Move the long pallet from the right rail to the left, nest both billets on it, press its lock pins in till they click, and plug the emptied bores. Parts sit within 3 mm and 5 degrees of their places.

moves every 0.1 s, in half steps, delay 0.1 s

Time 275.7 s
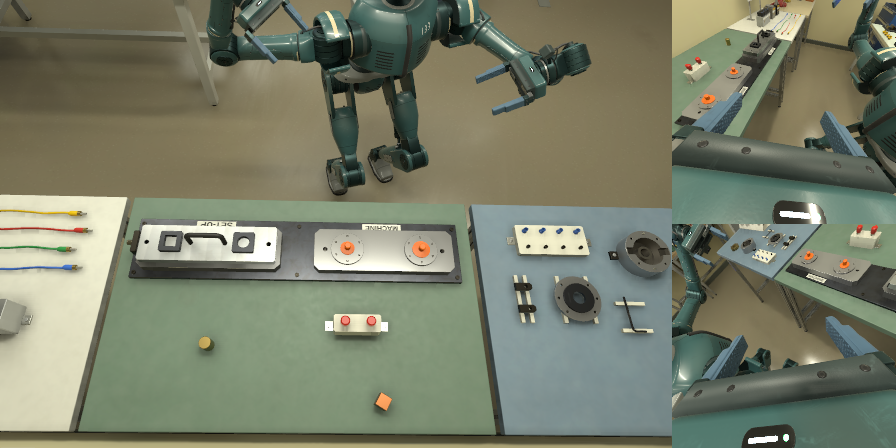C565 R477692463569556455438516423110e422732505 L600703437410538481484512598110e664739494

hold
R500496500 L500496500
R500484500e500484500 L500484500e500484500
R500468500e500468500 L500466500e500468500
R500452500e501454489 L500452500e499454498
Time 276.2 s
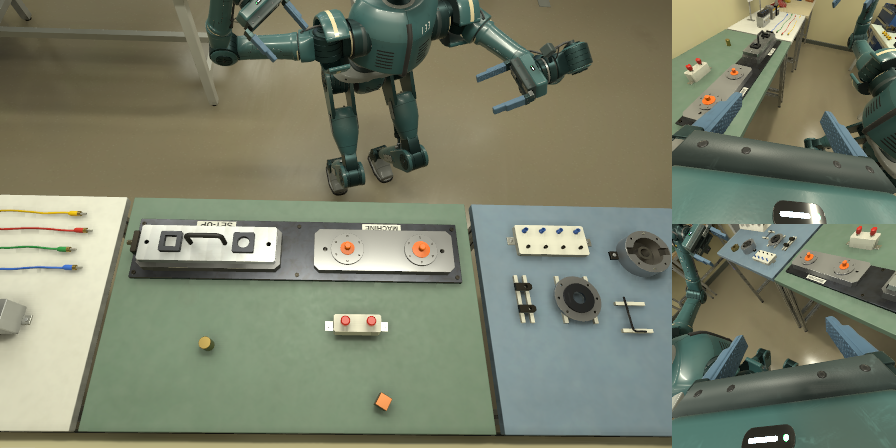C565 R477689463569556455438516423110e422731504 L600701437410538481484512598110e664738494

R500448500e502452486 L500450500e499452498
R500450500e501452492 L500452500e499452498
R500456500e500454503 L500454500e500454500
R500454500e500454500 L500454500e500454500
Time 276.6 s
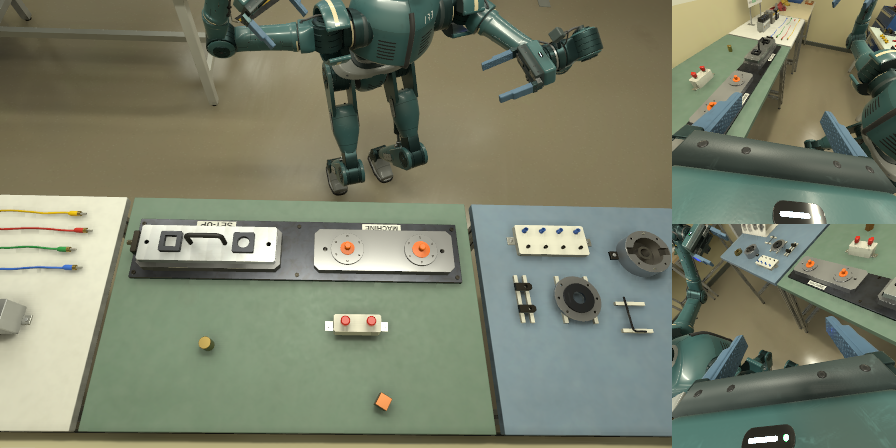C565 R477679464569556455438516423110e422721502 L600690437410538481484512598110e664728494

R500454500e500454500 L500456500e500454500
R500454500e500454503 L500456500e501456502
R500462500e498460514 L500462500e501460502
R500476500e499472521 L500474500e502472503
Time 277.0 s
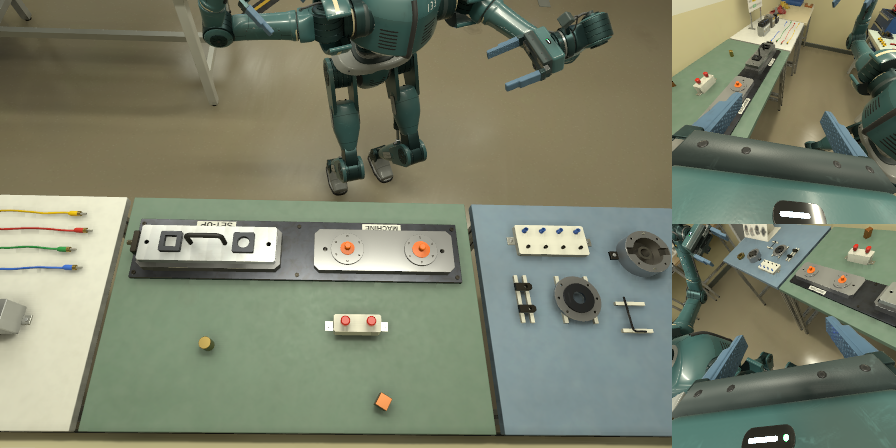C565 R477669463569556455438516423110e422711502 L600681437410538481484512598110e664718494

hold
hold
hold
hold
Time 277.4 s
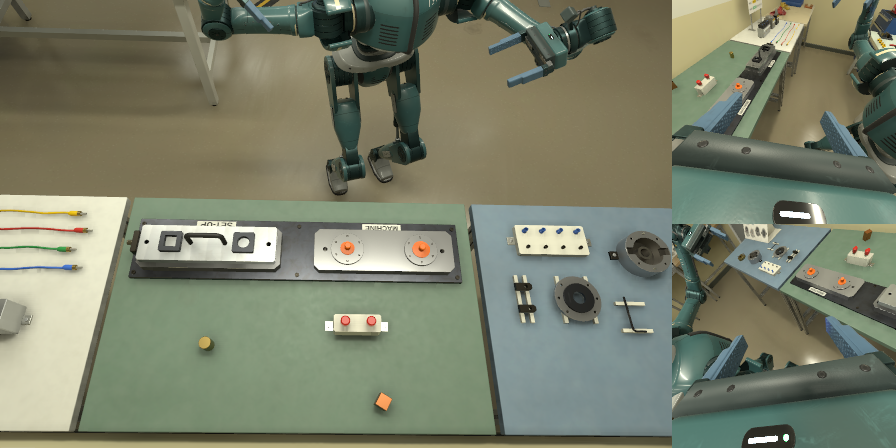C565 R477668463569556455438516423110e422708505 L600679437410538481484512598110e664715494

hold
B501499499
B504496497
B508491493
B513486488
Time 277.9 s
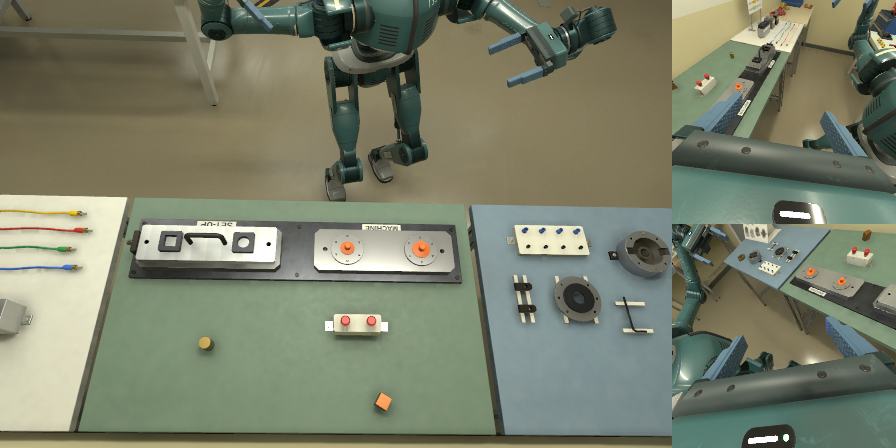C565 R477667463569556455437516424110e421708505 L599679437410538481485512598110e663715493

B518480483
B522476479
B526471476
B529468473
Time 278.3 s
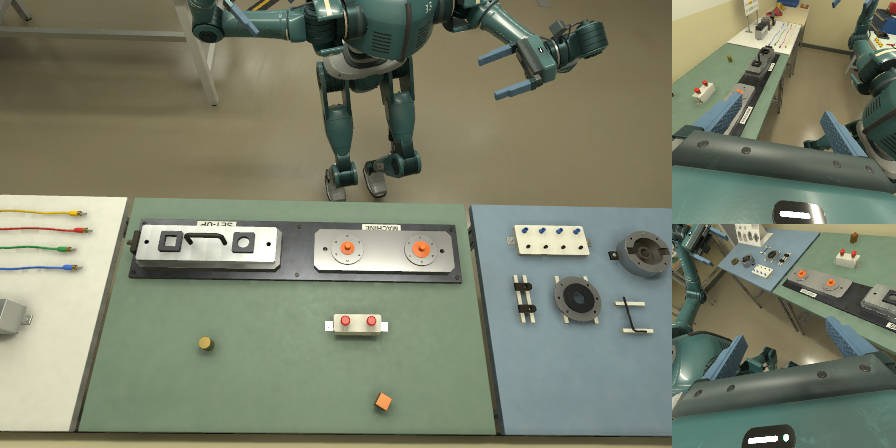C565 R468667458567556452434516426110e415708502 L590679426409538485489512599110e656715479

B532464470
B533462468
B534461467
B535461467
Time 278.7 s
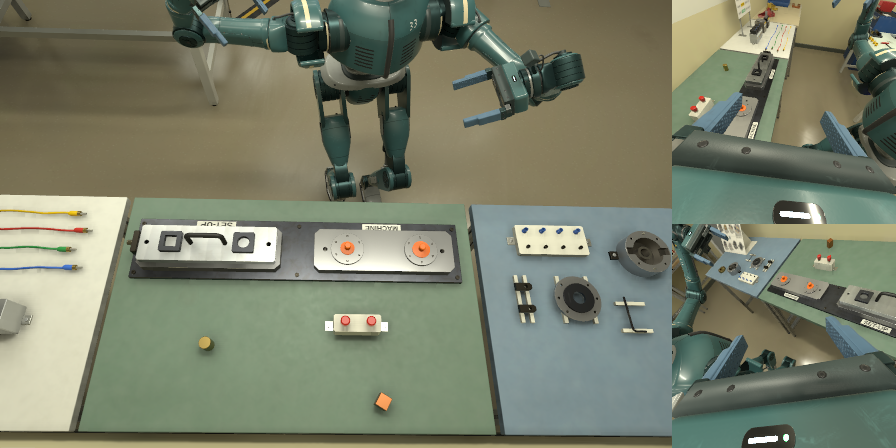C565 R452668448563556446428516432110e402708497 L570679406408538493498512599110e641715454

B535461467
B534462468
B532464469
B530466471
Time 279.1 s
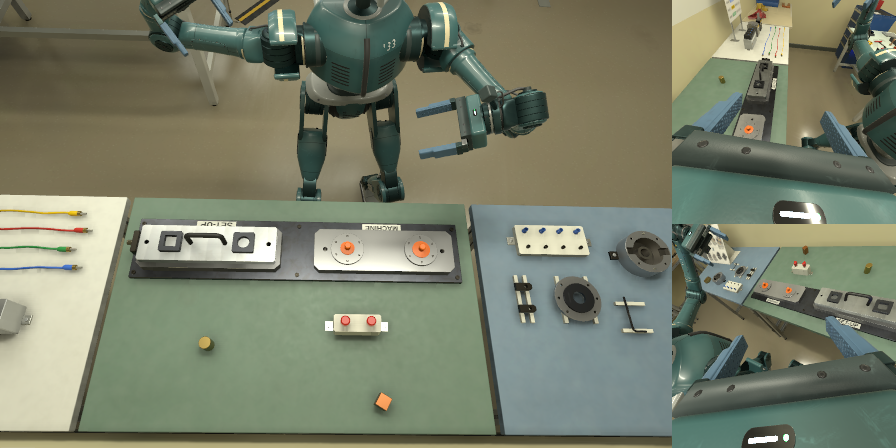C565 R432668439557556441422516439110e387708492 L546679386408538502507512599110e621715427

B527469474
B524473478
B520478482
B516483485
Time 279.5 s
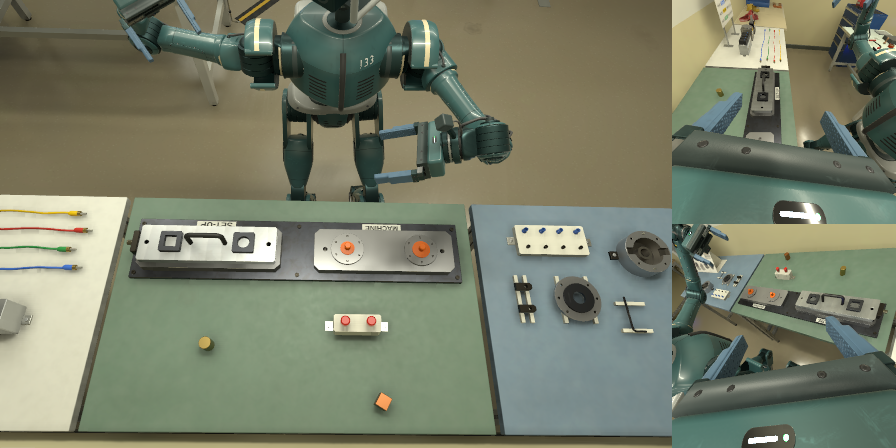C565 R415668433553556437418516446110e375708490 L524679372408538509515512598110e603715407

B511489489
B506494494
hold
hold
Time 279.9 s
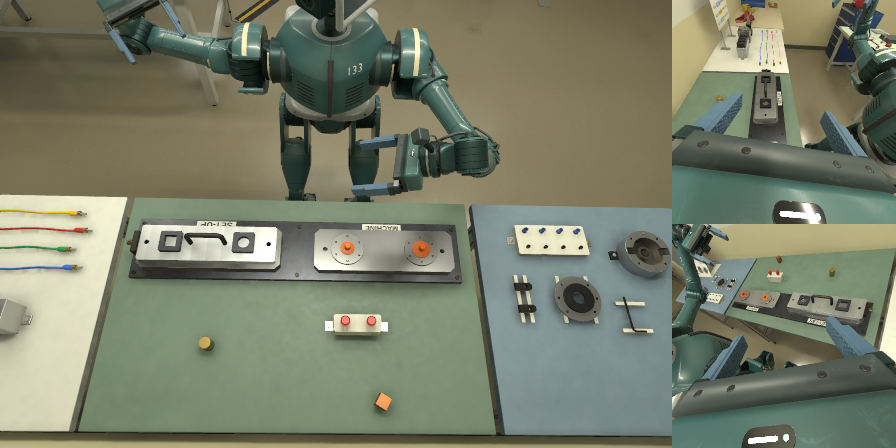C565 R408668431551556435416516448110e370708489 L515679366408538512518512598110e595715399

hold
hold
hold
R508506494500500500460 L509512498502498499460
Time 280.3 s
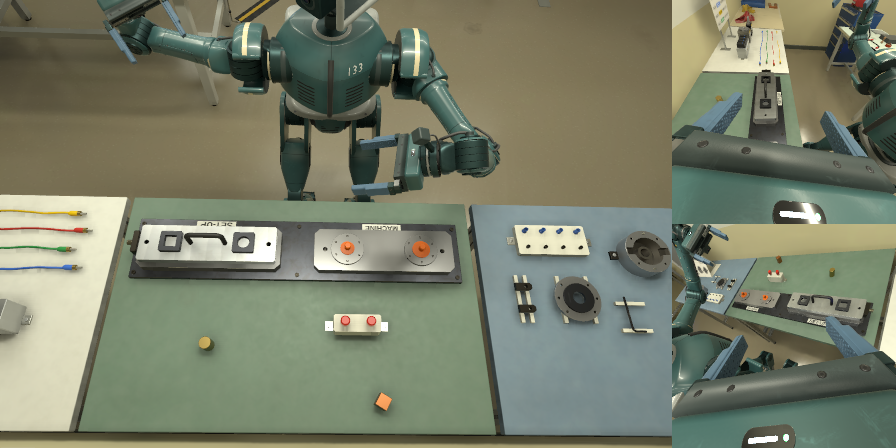C565 R409668432551556435416516448110e370708489 L516679366408538512518512598110e595715399

R520512487500500500460 L520524497503494498460
R540524473501500502460 L531536494506486495460
R556534461502500503460 L537544492511476491460
R564542452505500503460 L535544490514470489460
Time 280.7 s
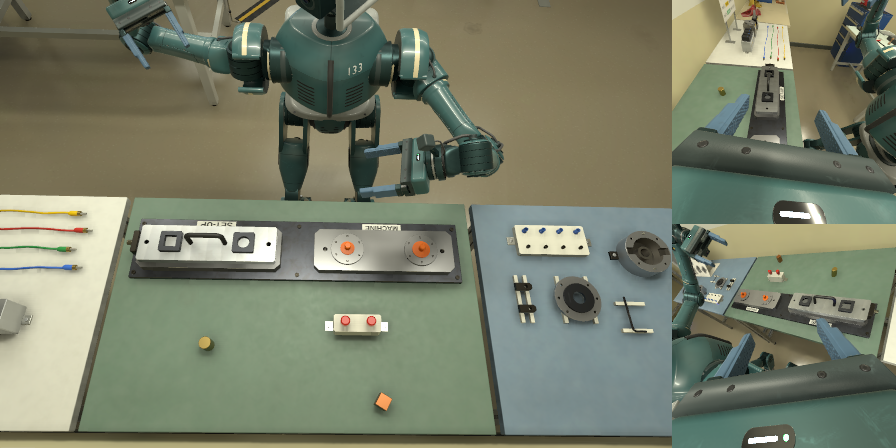C565 R414671428550557435416515448082e370708490 L520684365409540507511509599088e599718401

R569548448508498507468 L534540491513468487463
R572550449509498508500 L529536492513468487500
R572550449510500510500 L529536492514466486500
R572548449510500510500 L531536491516466488500
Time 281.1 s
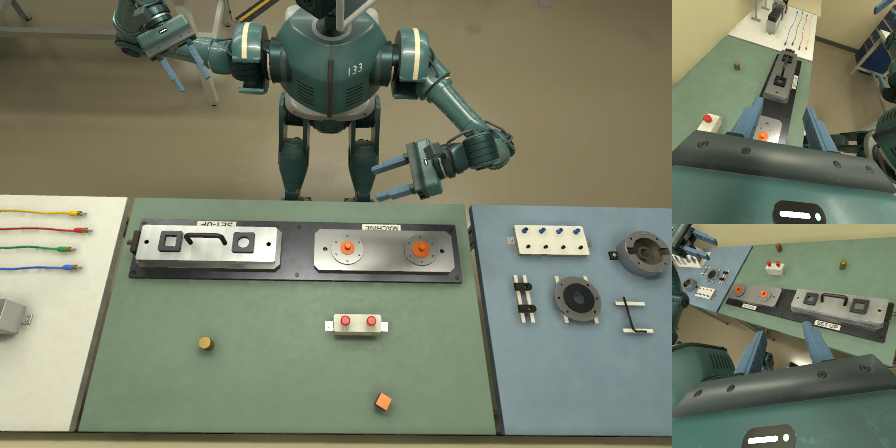C565 R429681417548563439415514449047e369706485 L527693364413548490488499599052e608720408

R572548449509498511500 L531536491516466488500
R570548450509498511500 L531538491516468488500
R570548450510500510500e514490375 L531536491514468486500
R570548450510500510500 L532536492514468486500
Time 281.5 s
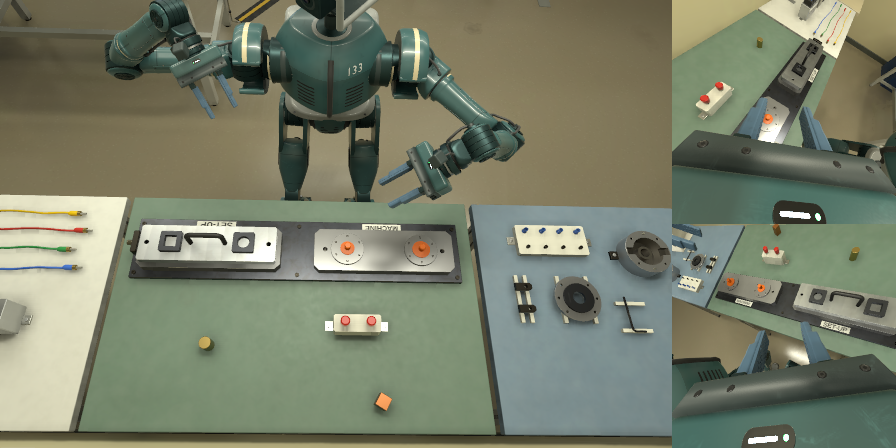C565 R444691407543571444415511449046e368703461 L533700362422558476464490593046e615719414

R571548452510498510500 L531534494514466486500
R572548449510498510500 L532536495516466488500
R570548450509500508500 L533536494514468489500
R570548450507500509500 L533536494513468487500
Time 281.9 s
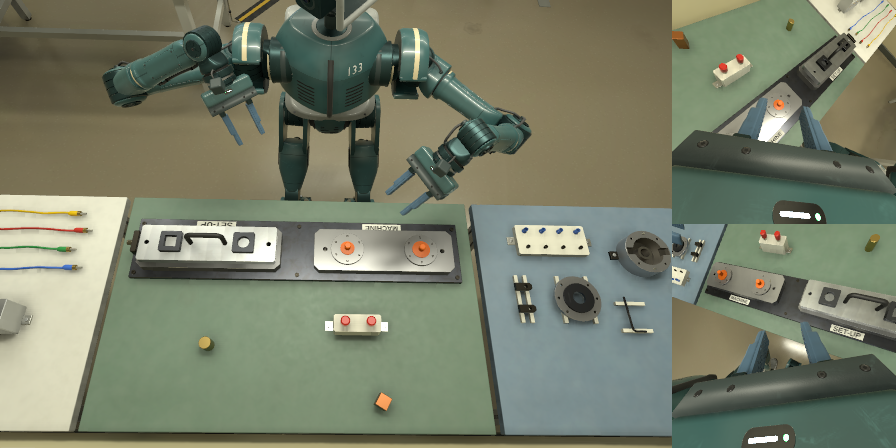C565 R459701396538578450415509449046e375701437 L540708360435568465442485580046e619717418

R570548450509498511500 L532536495514468486500
R569548448510498510500 L532536495516466488500
R572548449510500510500 L533536494516466488500
R570548450510500510500 L533536497514468486500
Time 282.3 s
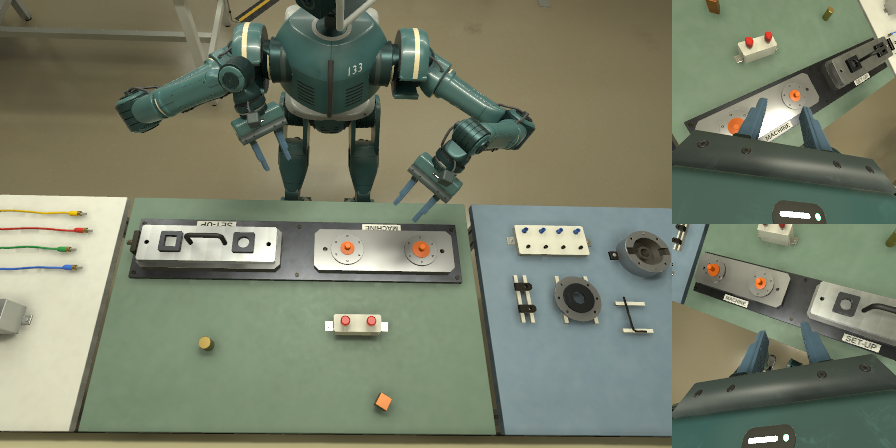C565 R474711386533584456414506449046e388701417 L547715359451577459423484562046e621716421

R570548450510500510500 L532536498514468486500
R569548448510500510500 L532538498514466486500
R569546448510498510500 L532538498516466488500
R569546448509498508500 L530536497516468488500
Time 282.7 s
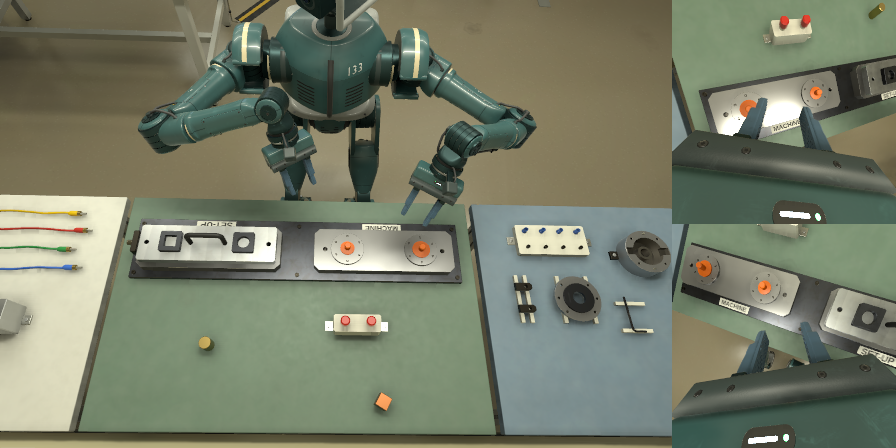C565 R489722376526589462414503449046e403702404 L554723359469585458409487540046e622715421

R569548448509498508500 L529538498516468488500
R569552448509500508500 L527538499513466487500
R567552450508500507500 L527540502513466487500
R561554455505500506500 L527544502514468486500
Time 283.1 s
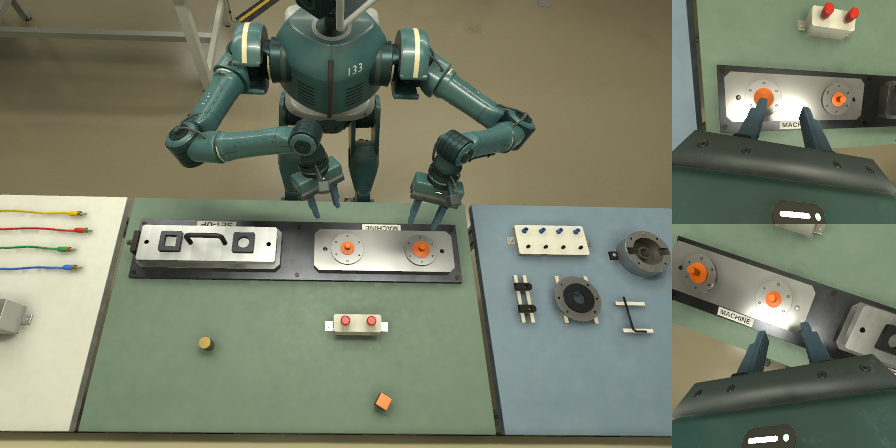C565 R503732366520593469415501448046e420704396 L560731358486591462402492516046e621715420

R550552460 L526548500514470489500
R533548474501500502500 L520552500511478491500
R518542484 L513552500508486494500
R507530492 L507540499
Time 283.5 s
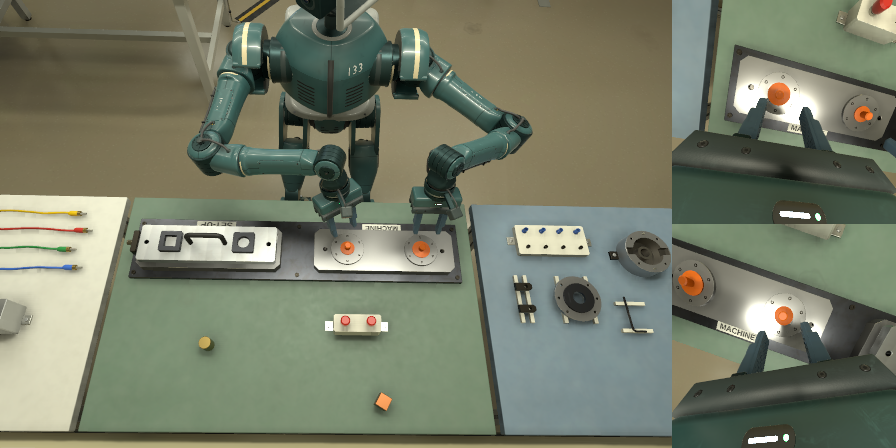C565 R513742359517594471415500448046e431708393 L564741359500595469400499497046e619717418

R500522497 L503528500502498499500
R499512498 L501514502
L500508500
hold
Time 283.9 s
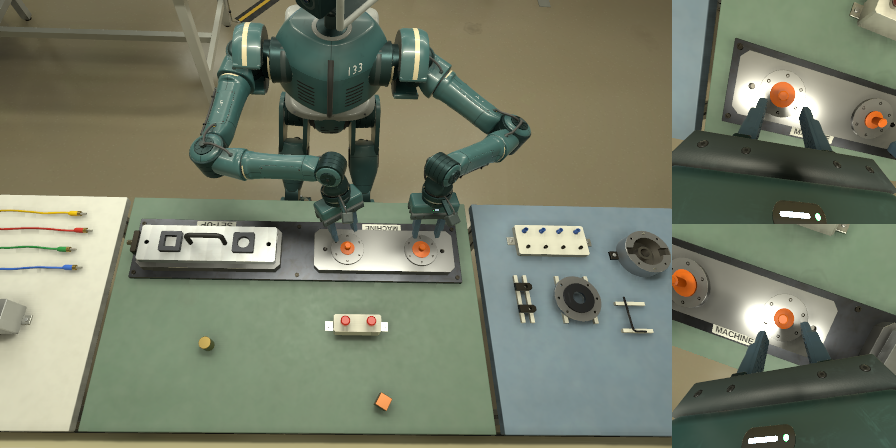C565 R513746359518594471415500448046e432710393 L565746359501595470400500495046e619719419

hold
hold
R502510499 L499508498
R505522496 L501522494
R508538491 L503540490
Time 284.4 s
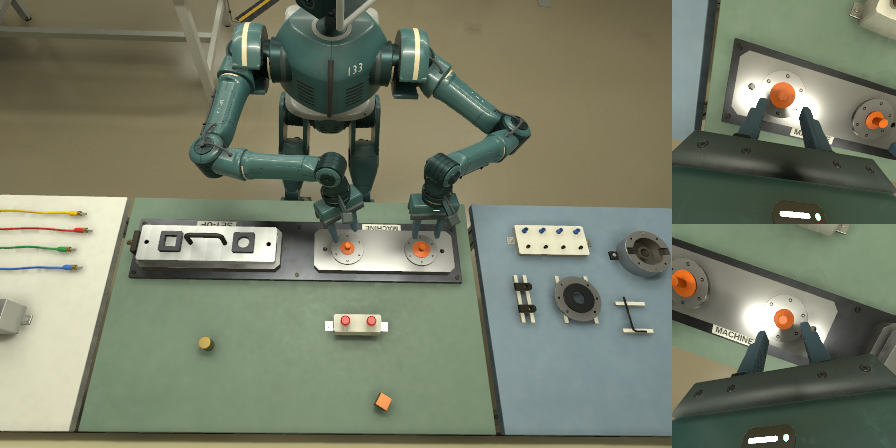C565 R513747359518594471415500448046e432711393 L565747358501595470400500495046e620719419

R510548487 L503550488
R510548487 L502548486
R509540488500500500480 L500538487499500498479
R504524492 L499524493
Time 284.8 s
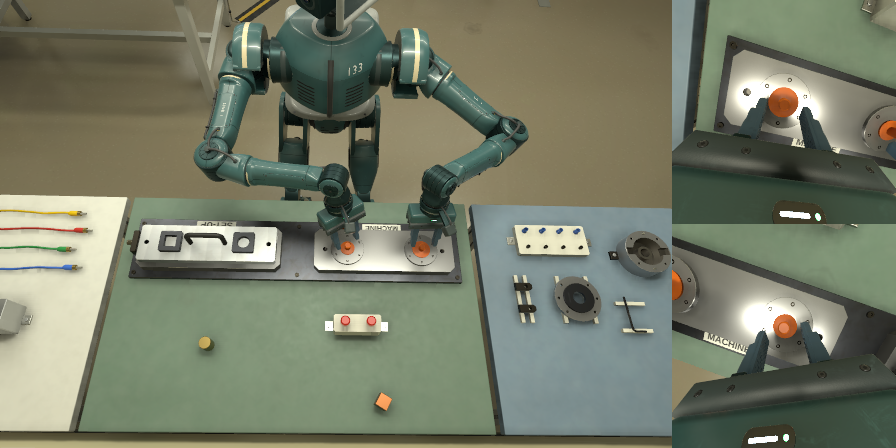C565 R515756356518594471415500448046e434715393 L566756356501595470400500495046e619722420

R502512496 L499512496
hold
L500502500
R500500500500500500474 L500500500498500501475
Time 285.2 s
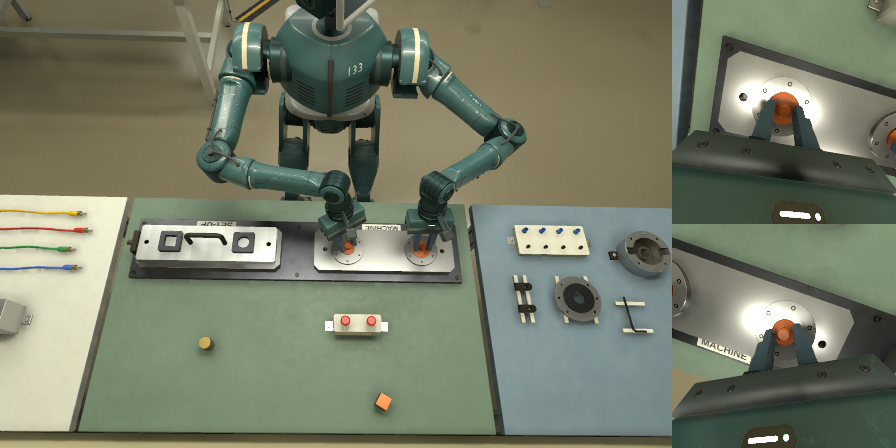C565 R516759355518594471415500448026e434717393 L565759355502595470400501495025e619724420

hold
hold
hold
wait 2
R500486500 L500492500
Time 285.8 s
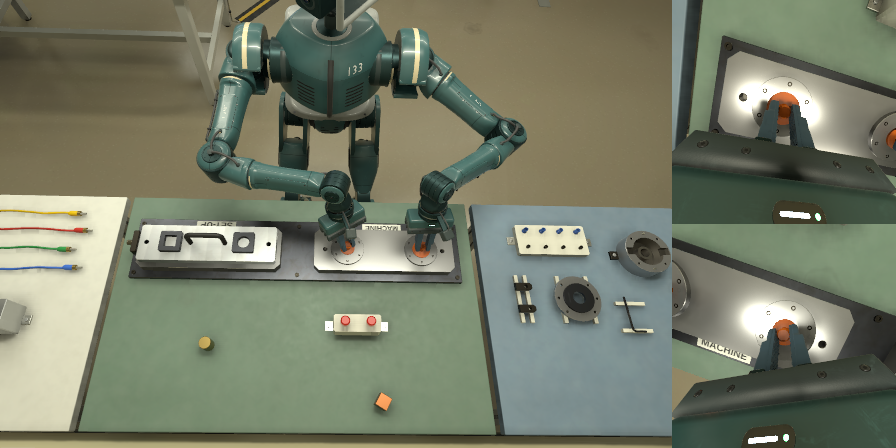C565 R516759355518594471415500448016e434717393 L565759355501595469400500495016e619724420

R500468500 L500484500
R494444499 L498468501
R481432495 L500458500
R450440486 L498456491
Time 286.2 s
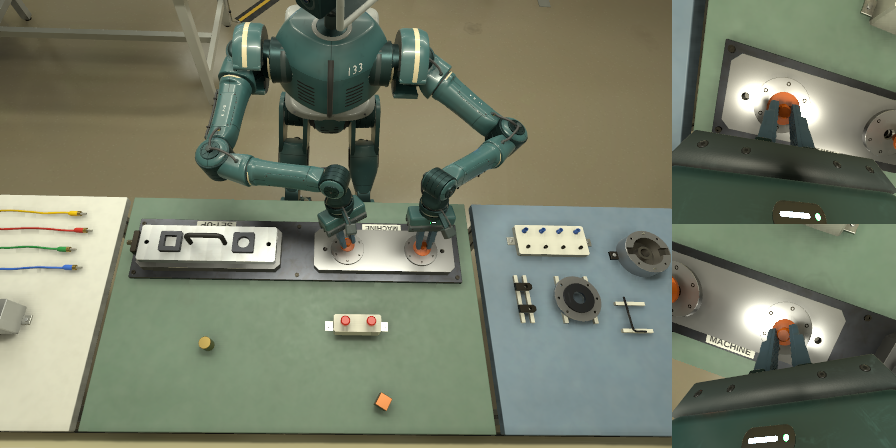C565 R515751355518594471415500448016e434714393 L565755355501595469400500495016e619723420

R421456478500502500500 L497464480503500500500
R402476473500504500500 L491478459
R395490470500506500500 L487492441500502500500
R392502470500506500500 L486504430
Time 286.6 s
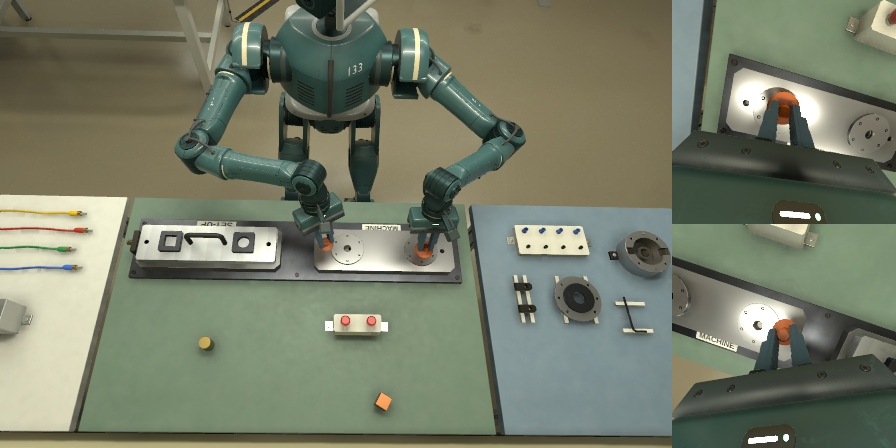C565 R498743350517594470414500449016e424709395 L564749349501595470400500496016e616720415

R392506470500506500500 L486512427499502498500
R392506470500506500500 L486518427499502498500
R392506470500508500500 L486526427500504500500
R392506470500508500500 L487536431
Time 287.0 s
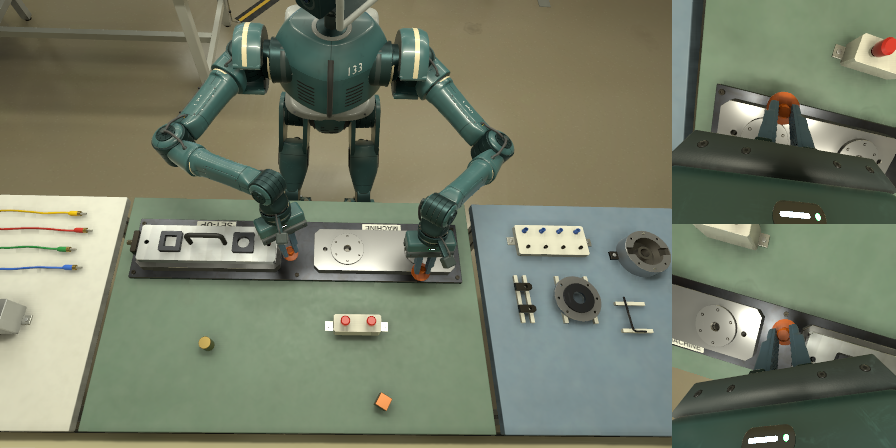C565 R476744344516594470412500453016e408711401 L561751334501595470400500497016e607720407

R392506470500506500500 L489546440497502500500
R392506470501506502500 L492550461497502500500
R392506470500506503500 L495550478
R392506470498506501500 L500542490
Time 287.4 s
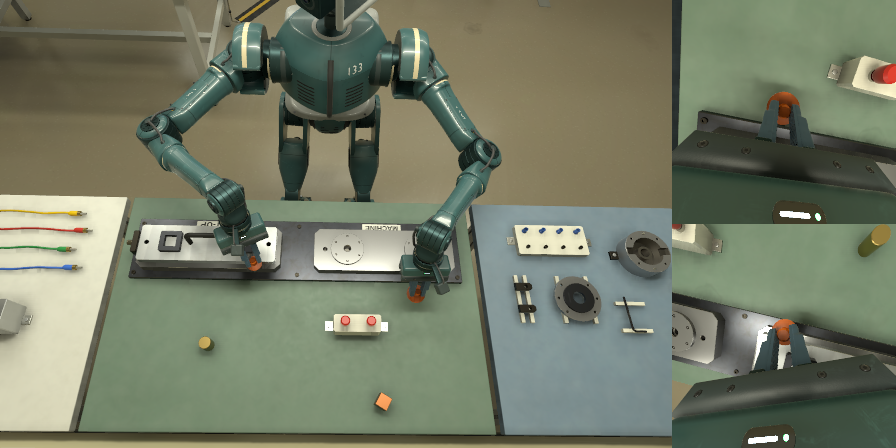C565 R454746338514594470409500458016e398712408 L559760323500595470400500499016e599722402

R392506470500506500500 L500532497
R392506470500506500500 L500522500
R392506470500506500500 L500516500
R392512470498508501500
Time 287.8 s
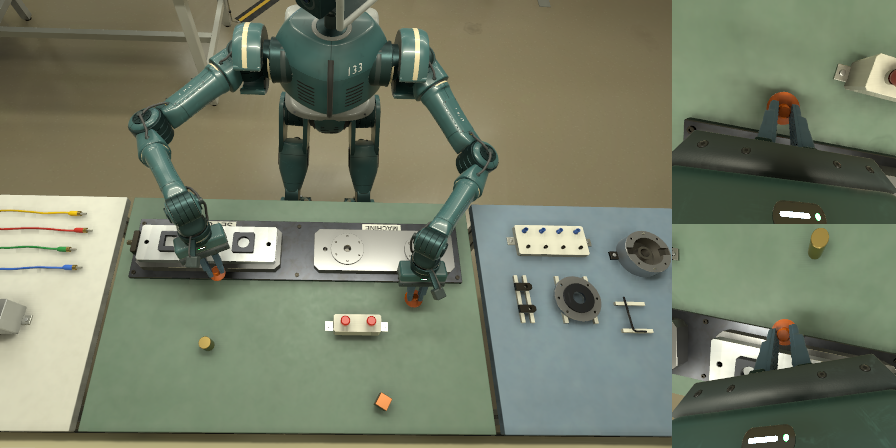C565 R431747331513594469408500461016e392712413 L559767323500595470400500499016e598725402

R395520470498508501500 L500502500
R402538473498506501500
R416556477500504500500
R444568483
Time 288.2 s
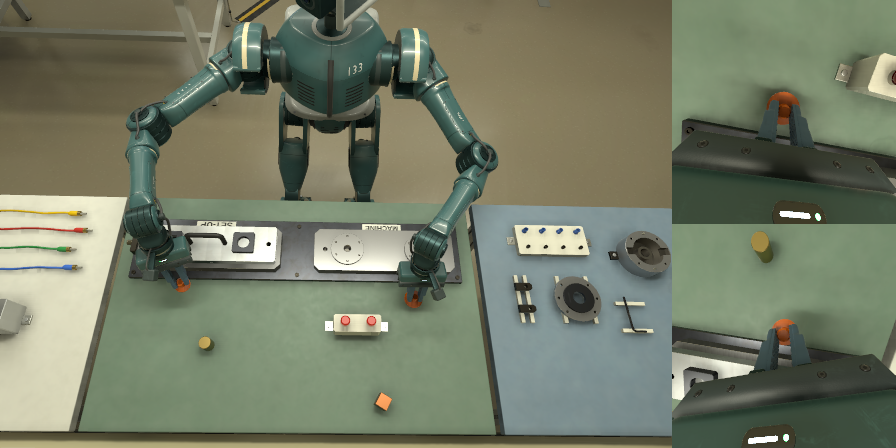C565 R410753325512594468406500465016e389713416 L559767323500595470400500499016e598725402

R470568491498502501500
R489554496
R497536500
R500520500
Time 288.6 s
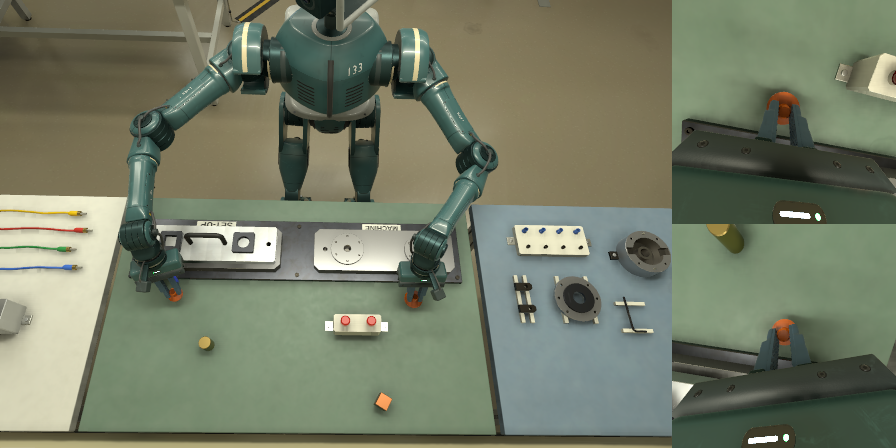C565 R404765323511594468406499466016e390718416 L559767323500595470400500499016e598725402

R502510499
hold
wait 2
R500502500 L500504500
R500508500 L499508498
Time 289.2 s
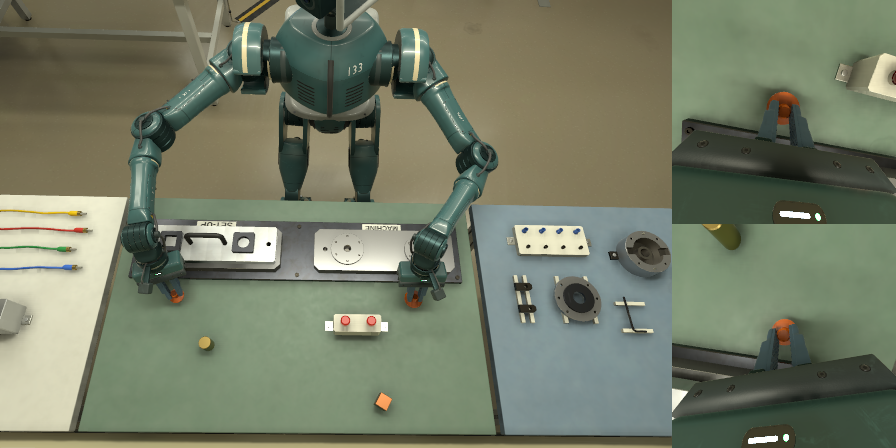C565 R404767323511594468406499466016e390719416 L559767323500595470400500499016e598725402

R500512500 L499512498
R502512499 L499510498
R500510497
hold
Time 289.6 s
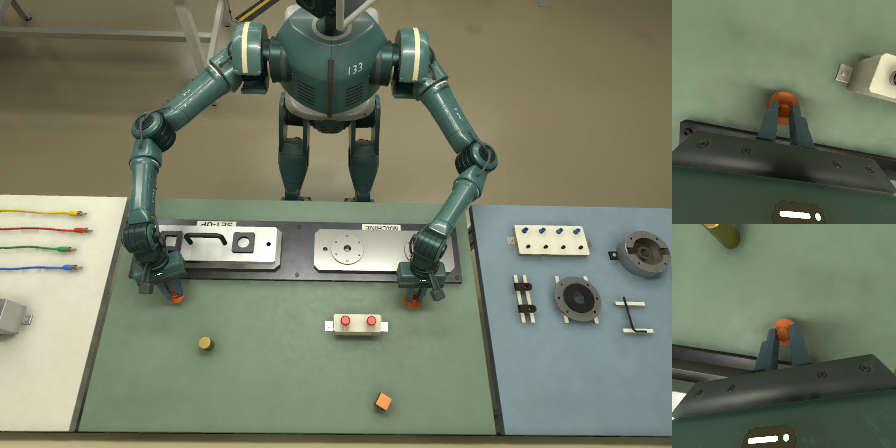C565 R404768323511594467406499466016e390720416 L559768322500595469400500499016e598726402

L500508500
R500508500
hold
hold
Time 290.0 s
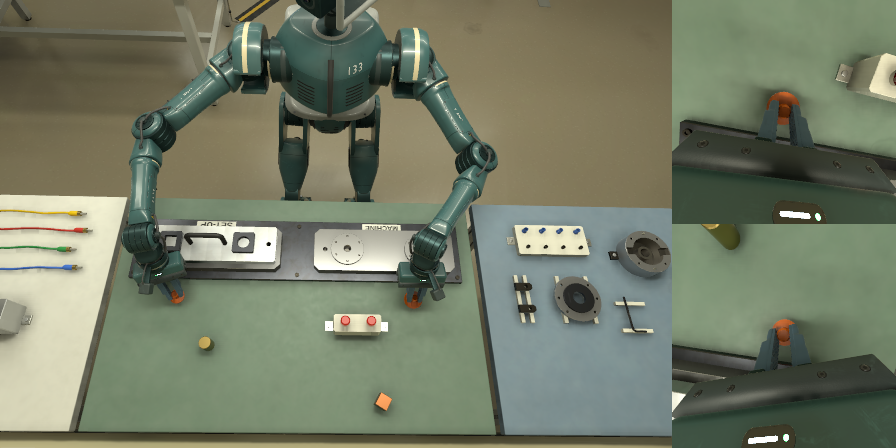C565 R404768323511594467406499466016e390720416 L559768322500595469400500499016e598726402

R499502498500500500500 L499502498500500500500
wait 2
R500502500 L500502500
R500502500500500500518 L500502500500500500518
hold
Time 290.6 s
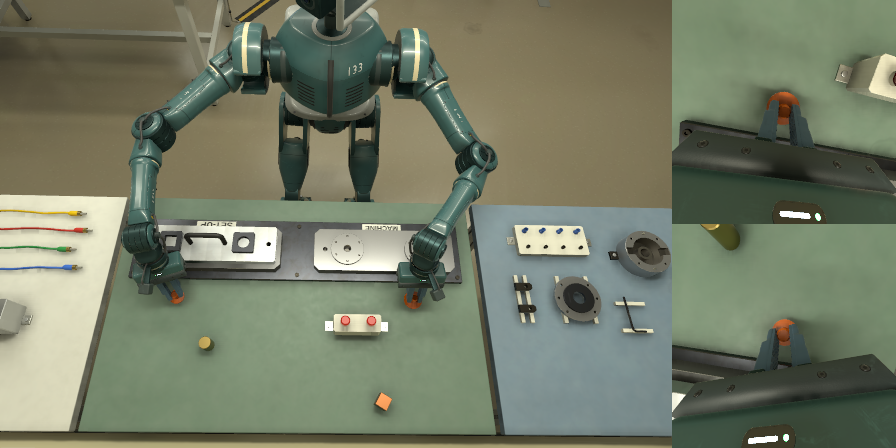C565 R404768323511594467406499466016e390720416 L559768322500595469400500499016e598726402

hold
hold
R500498500
R501490502502500499500 L501496502
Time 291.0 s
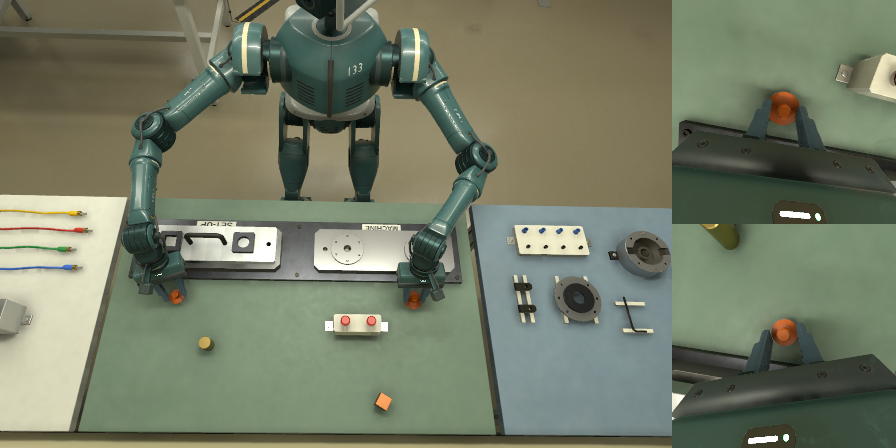C565 R404768323511594467406499466034e390720416 L559768322500595469400500499034e598726402

R501478502 L501492502
R501448502498496504500 L501476502503500500500
R501422502493490508500 L501462502
R502416506487484513500 L509454511500500500500
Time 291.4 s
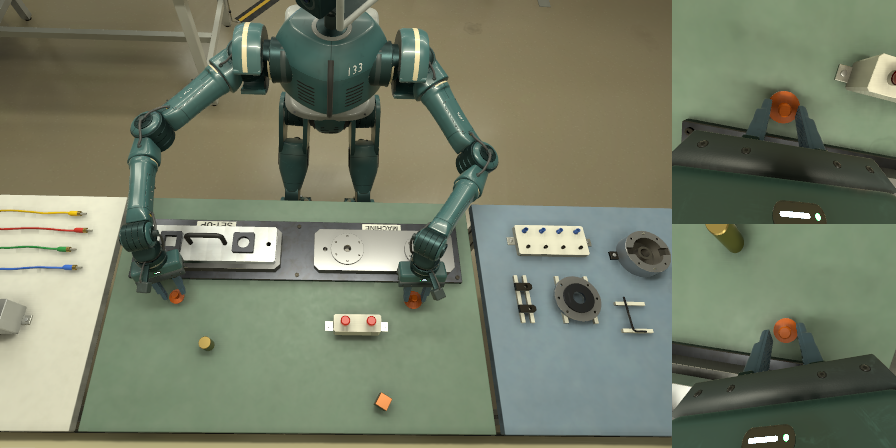C565 R404763323511594467406499466034e390718416 L559766323500595470400500499034e598725402

R502428509481478518500 L518456526499498498500
R501442514478476520500 L529458541500492500500
R504448518478474520500 L535462551498488501500
R506450523479474519500 L540468560498488501500
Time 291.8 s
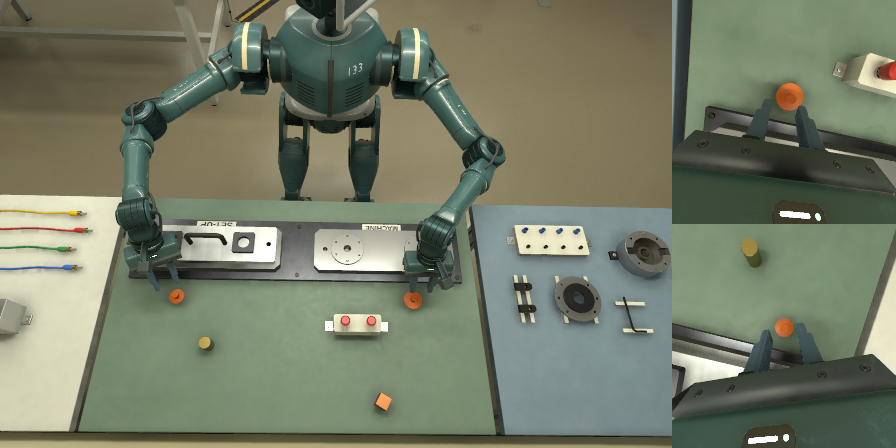C565 R405748325506590457413483454034e385713421 L562757327501595470400500497034e603722404

R507454528479474519500 L542472563500486500500
R509460534479474519500 L542474563500486500500
R511466540478474520500 L542476563499486498500
R512472544478474520500 L542480563500486500500
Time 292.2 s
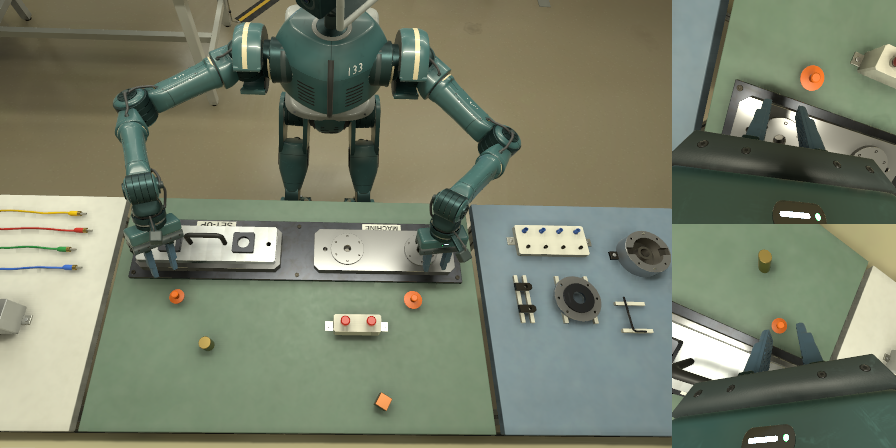C565 R406738331503583444426464443034e379711430 L571750340504595468401500487034e614720413

R513478546479474519500 L542480563500486500500
R514484547479474519500 L543478565500486500500
R516488549479474519500 L542478563500486500500
R514490550479474519500 L544478562500486500500
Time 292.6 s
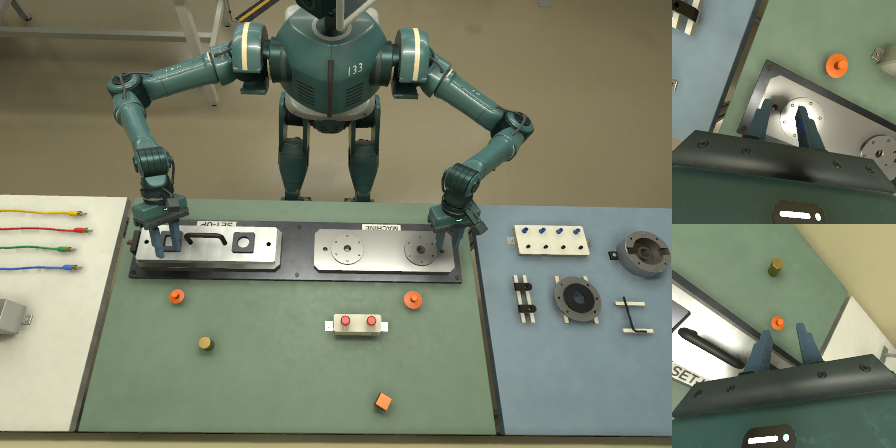C565 R409733340503573432444445438034e373711442 L580746353507594468403500477034e623718424

R514492550479474519500 L543478565500486500500
R517496550479474519500 L541480562500486500500
R518498552478474520500 L539480556500488500500
R518500549478474520500 L531484546502492499500
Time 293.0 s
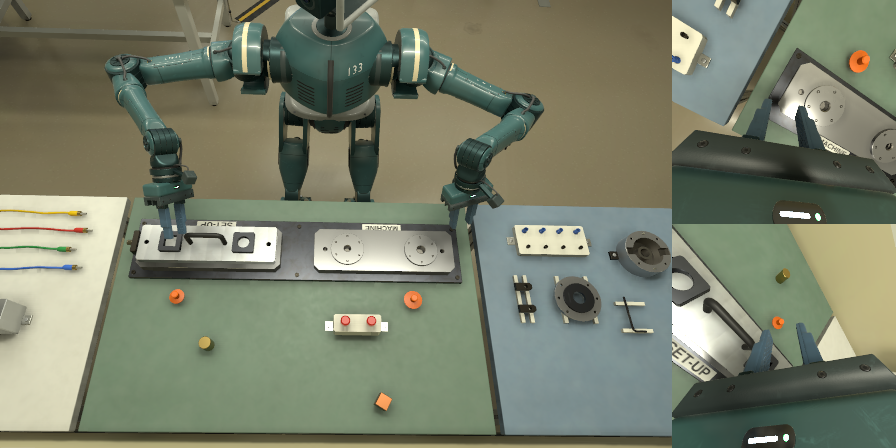C565 R412731351508563422465429439034e369709457 L588741367511594468405500468034e630715436

R518504549480474520500 L525486539502494499500
R520514545480476520500 L519490528
R521524540479476519500 L514494522500498500500
R521536524483480514500 L510496515
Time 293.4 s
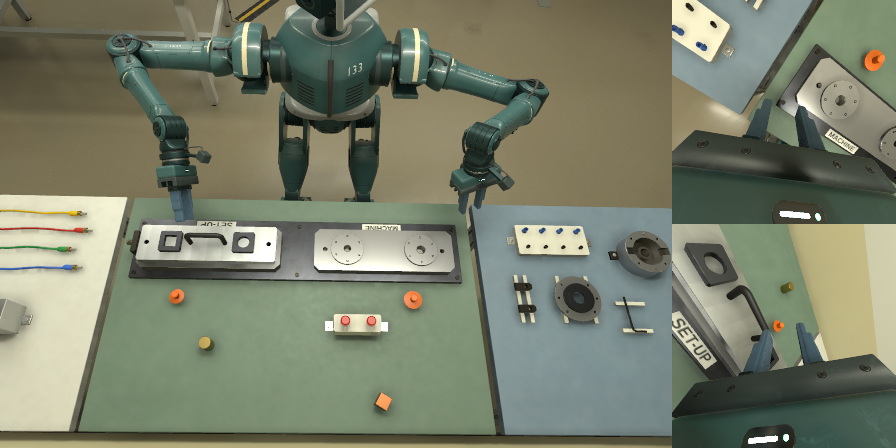C565 R416732361514552416487416447034e368706471 L594738375513594469407500463034e634712445

R518544506487486510500 L507496509
R514542492495492507500 L504498505
R507530487
R503518490500498500500
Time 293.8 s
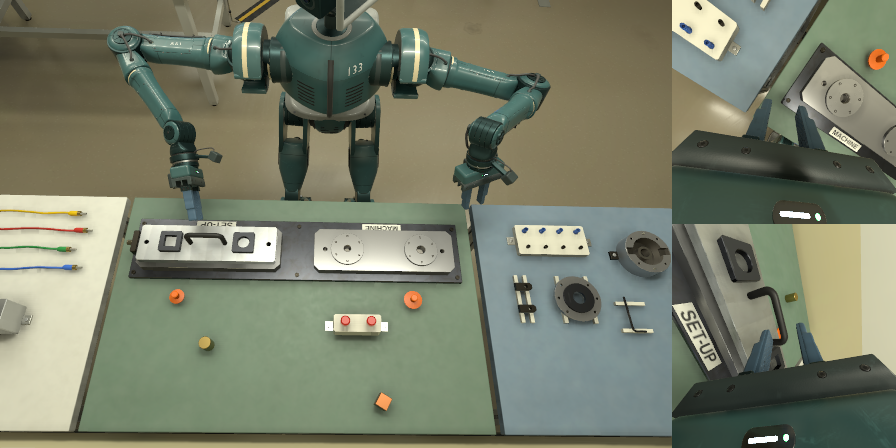C565 R420740363520545413500411454034e368705474 L596738378513594469407500463034e635711448

R500508497
hold
R500500500
hold
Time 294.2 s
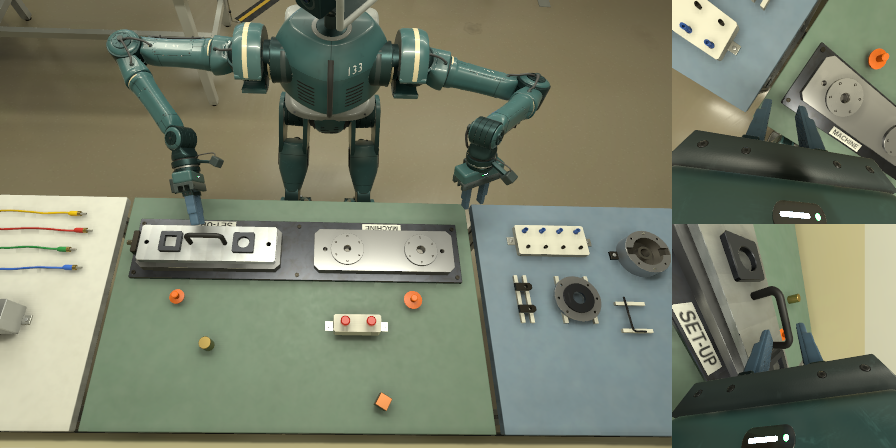C565 R420743362520545413500411454034e368706472 L596738378513594469407500463034e635711448

hold
R501502489
R504506476
R508514461
R510520454
R510522454
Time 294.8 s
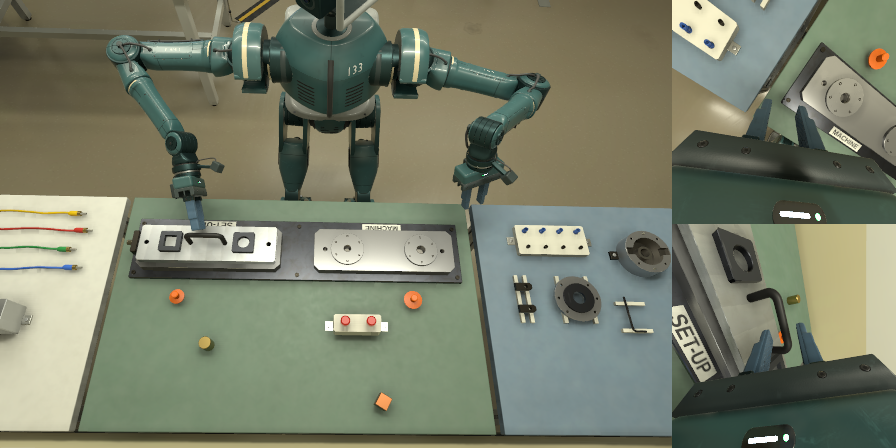C565 R421744358521545413500411454034e368708467 L596738378513594469407500463034e635711448

R508520461
R504512476
R501506489500502500500
hold
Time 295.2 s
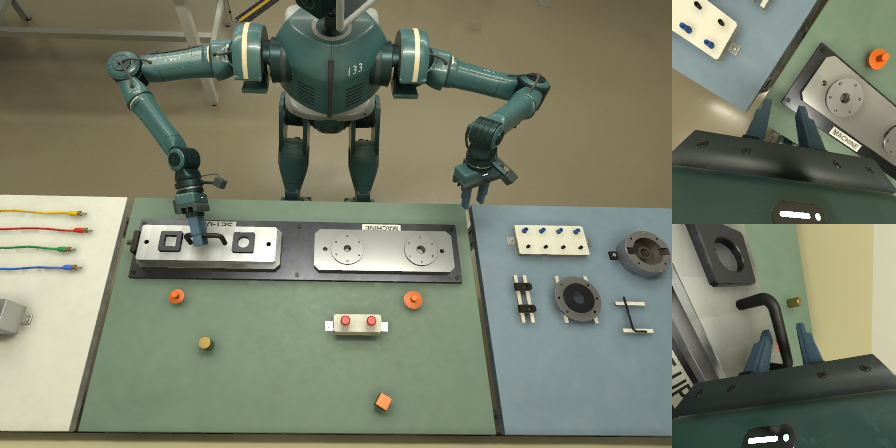C565 R423748350520545413500411454034e368712459 L596738377513594469407500463034e635711448

hold
hold
R500500500500500500466
hold
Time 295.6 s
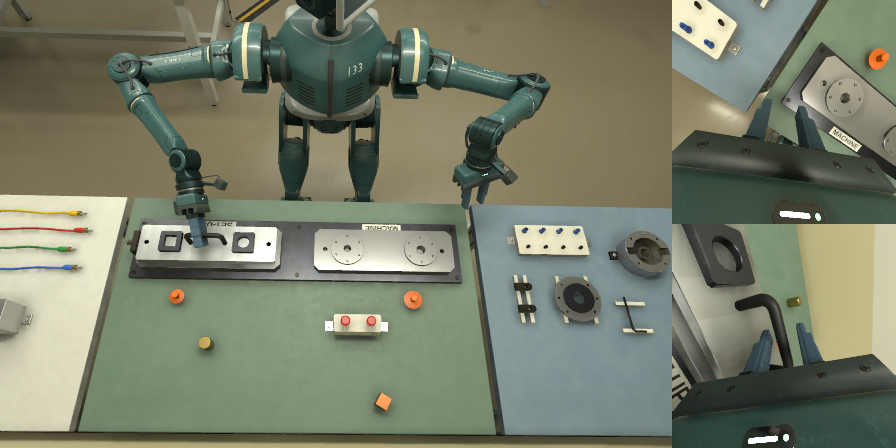C565 R423748349520545413500411454034e368712458 L596738378513594469407500463034e635711448

hold
hold
hold
hold
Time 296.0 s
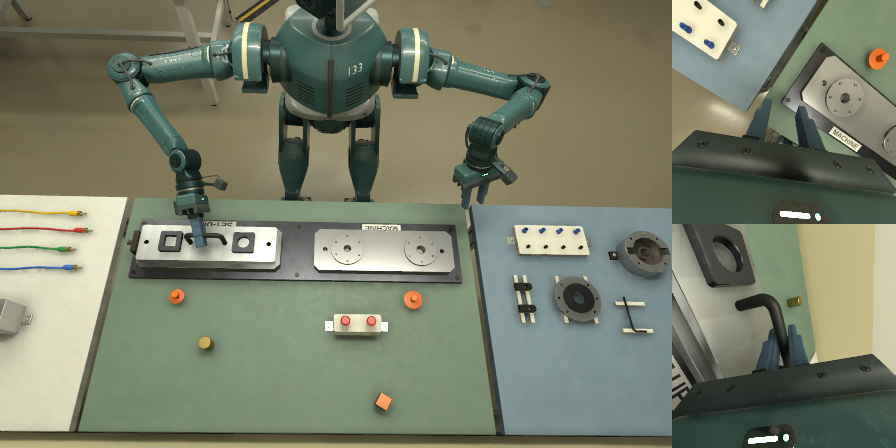C565 R423748349520545413500411454013e368712458 L595738378513594469407500463034e635711448

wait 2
R500490500
R500478500
R500454500
R503430500
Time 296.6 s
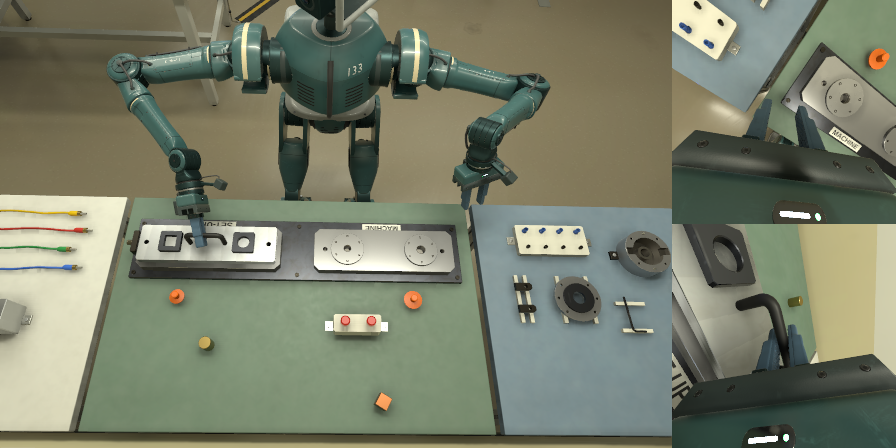C565 R423748350520546414499412453013e368712458 L595738377513594469407500463034e635711448

R516414500
R533418507
R563436506497498500500e508498461
R586450503e515504438
